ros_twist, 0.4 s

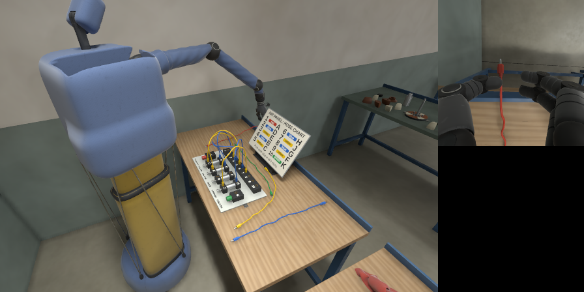R -213 -1135 926, -14 -15 -98, -90 42 6, 31, tips 0 -27 159, 15 26 160, -15 26 160. Base. Camera -1072 355 1847, 56 -60 -57, -74 -67 -2

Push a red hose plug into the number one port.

twist: {linear: {x: 0.028, y: -0.066, z: -0.043}, angular: {x: -0.54, y: 0.55, z: 0.04}}
gripper: {position: 0.031}
thumb: {thumb_x: 0.000, thumb_y: 0.000, thumb_z: 0.000}
index: {index_x: 0.000, index_y: 0.000, index_z: 0.000}
middle: {middle_x: 0.000, middle_y: 0.000, middle_z: 0.000}
cmd_vel: {linear: {x: 0.000, y: 0.000}, angular: {z: -0.002}}
